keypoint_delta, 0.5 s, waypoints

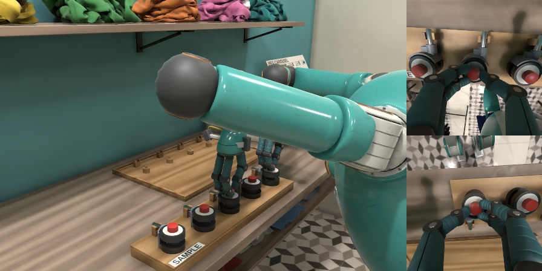R 190 385 976, 1 100 -4, -62 -3 -78, 12, tips 0 -15 145, 12 16 146, -12 13 146. L 67 386 817, -3 100 -2, 62 3 78, 13, tips 0 16 145, 12 -14 146, -12 -13 146. Base. Camera 468, 0 30 95, 100 -1 0

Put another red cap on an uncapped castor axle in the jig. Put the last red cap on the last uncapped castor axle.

R500500500503500503497500496t500498500i500502500m500503500 L500500500503500504497500497t500502500i500497500m500498500 B500500500
